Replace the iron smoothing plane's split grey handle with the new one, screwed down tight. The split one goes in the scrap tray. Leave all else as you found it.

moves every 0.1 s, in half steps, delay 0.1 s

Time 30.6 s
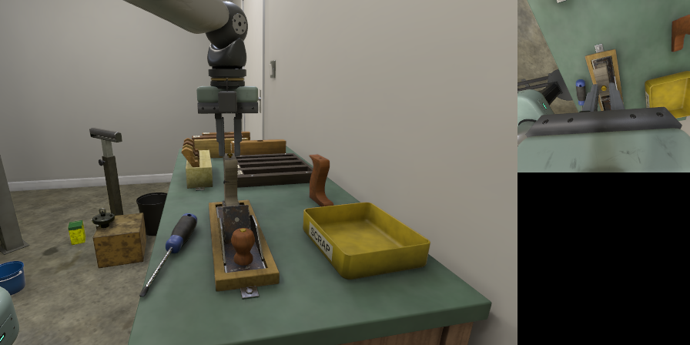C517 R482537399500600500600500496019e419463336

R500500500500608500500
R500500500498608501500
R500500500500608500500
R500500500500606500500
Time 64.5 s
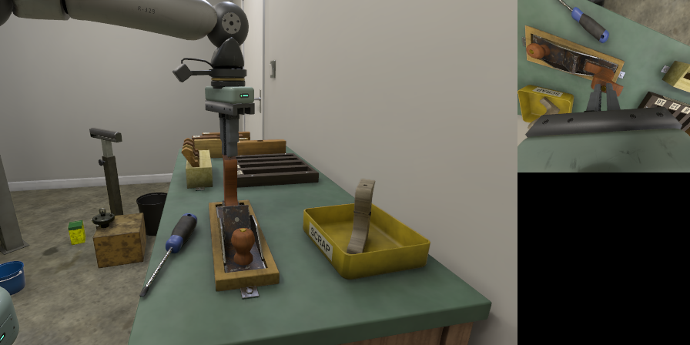C517 R482537399500600500443500582009e398473366

R500500500502500499510
hold
hold
hold
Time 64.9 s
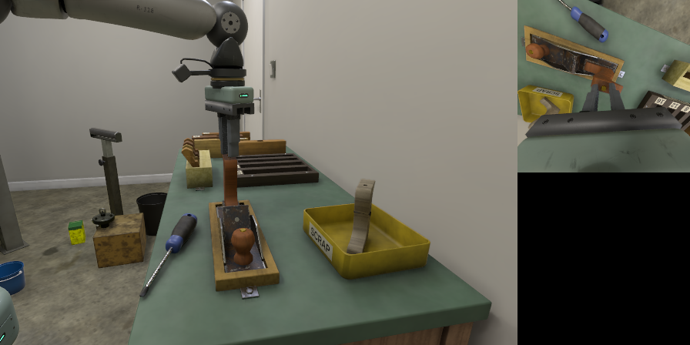C517 R482537399500600501443500582019e398472366

R500500500498492501500
R500500500498454501500
R502502499500412500500
R502500499502394499500
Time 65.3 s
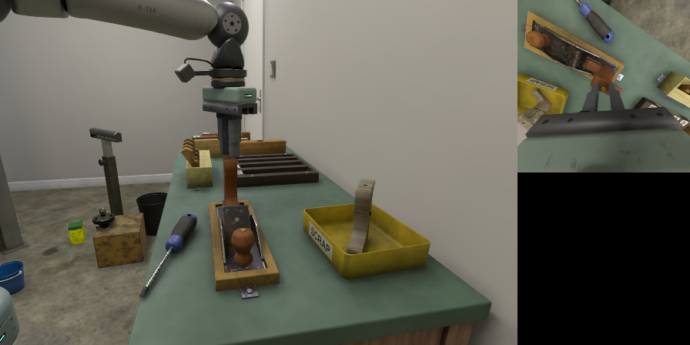C517 R482538399500600500424500565019e399472365

R500500500502392499500
R500500500500392500500e509490480
R500500500500394500500
R500500500500392500500
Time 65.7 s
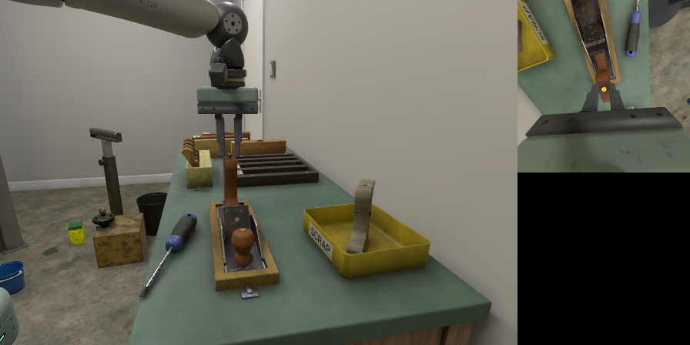C517 R482538399500600500401500488019e402468360

R502498499500392500500
R500500500500392500500
R498500501500392500500
R500500500500394500500
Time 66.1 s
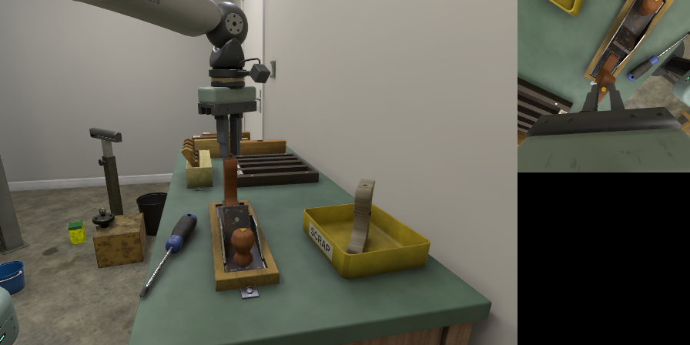C517 R482538399500600500443500418019e405466354

R500500500500392500500
R500500500500392500500e508496488
R500500500498394501500
R500500500498392501500
